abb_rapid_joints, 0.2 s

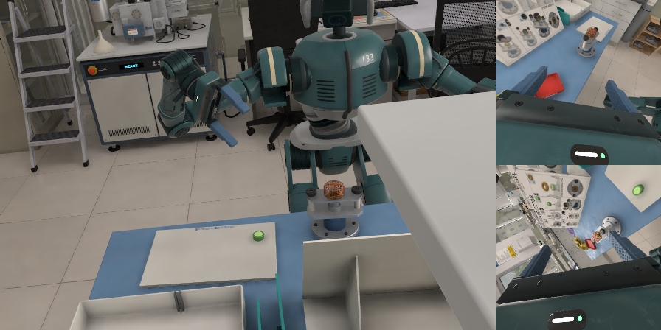R joints 59 66 -15 99 -78 82 80, 498 -332 283, 60 59 -54, -46 -30 -84, 110. L joints 41 47 -5 110 -78 85 -29, 463 206 205, 32 -83 -46, -94 -34 -4, 110. Torso joints 314. Camera 1476 -317 719, -88 0 -48, 6 99 -10
T_ROB_R: MoveAbsJ [59.1,66.1,-15.2,98.8,-78.3,82.2,80.3], vmax, fine, tool0;
T_ROB_R: g_MoveTo 110.0;
T_ROB_L: MoveAbsJ [41.4,46.9,-4.8,109.6,-78.2,85.0,-28.7], vmax, fine, tool0;
T_ROB_L: g_MoveTo 110.0;
Set_torso [313.9];

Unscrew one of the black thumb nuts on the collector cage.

T_ROB_R: MoveAbsJ [67.2,56.2,-27.2,91.8,-79.2,86.6,92.5], vmax, fine, tool0;
T_ROB_L: MoveAbsJ [40.9,46.9,-4.6,109.7,-78.2,84.8,-29.0], vmax, fine, tool0;
Set_torso [315.8];
